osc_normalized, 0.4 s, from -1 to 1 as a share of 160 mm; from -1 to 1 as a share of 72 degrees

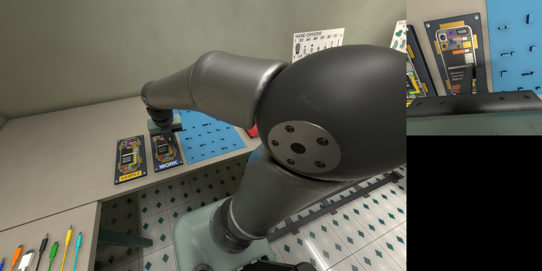R 377 137 47, 9 -1 -100, -6 -100 0, 7. Camera 5 124 485, 61 -22 -76, -33 -94 0

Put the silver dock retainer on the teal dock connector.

[-0.124, 0.086, -0.014, -0.006, -0.020, -0.466, 0.90]
